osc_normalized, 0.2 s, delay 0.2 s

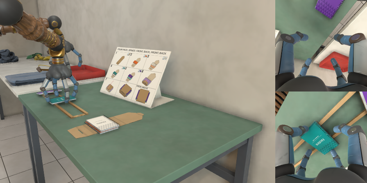R 323 385 829, -2 2 -100, 80 60 0, 118, tips 0 -69 179, 68 0 179, 0 68 179, -68 0 179. L 298 659 941, 13 25 -96, -93 -32 -21, 120, tips 0 70 179, 70 0 179, 0 -70 179, -70 0 178. Base. Camera 705 -793 1184, 2 96 -27, 100 -3 -1

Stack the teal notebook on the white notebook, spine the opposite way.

[0.000, 0.005, 0.002, 0.000, 0.000, 0.000, -0.08, 0.000, 0.049, -0.002, -0.052, 0.000, -0.002, 0.000, -0.050, -0.002, 0.052, 0.000, -0.001, 0.000, 0.000, 0.000, 0.000, 0.000, 0.000, -0.24, 0.000, 0.000, 0.000, 0.000, 0.000, 0.000, 0.000, 0.000, 0.000, 0.000, 0.000, 0.000, 0.000, 0.000, 0.000]
